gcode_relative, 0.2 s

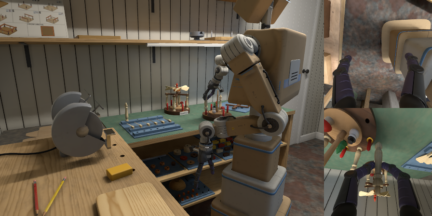R 462 -286 947, 49 -8 -87, 16 99 0, 12, tips 0 -14 146, 0 14 146. L 129 289 705, 0 0 -100, 0 -100 0, 126, tips 0 75 146, 0 -74 147. Base. Camera -317 1083 1263, 64 -73 -24, -75 -66 -1

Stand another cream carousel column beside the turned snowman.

T1 G91 G1 X-1.1 Y0.4 Z0.6 A0.0 B0.0 C0.0 S0.0
T2 G91 G1 X-0.6 Y-0.2 Z0.3
M100 (base) -14.0 -10.5 -1.7
